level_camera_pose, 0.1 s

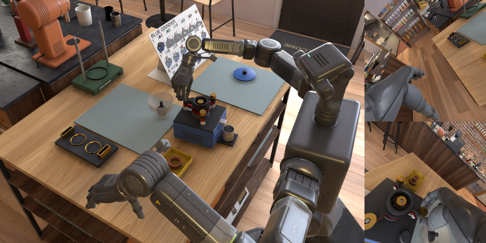R -8 956 1194, 1 100 0, -50 0 -87, 19, tips 15 30 124, 23 64 125, 7 64 124, -10 40 65, -21 39 59. L -170 734 497, 0 100 0, 90 0 -44, 96, tips 15 12 123, 21 -106 124, 4 -106 125, -13 -107 122, -28 -104 102. Base. Camera 1142, -2 68 73, 100 2 0
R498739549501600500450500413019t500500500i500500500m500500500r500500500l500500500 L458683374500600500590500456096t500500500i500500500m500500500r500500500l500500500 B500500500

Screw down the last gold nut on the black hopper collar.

R498739549500600500423500436002t501514495i499496499m499495498r500500497l501500498 L457683374
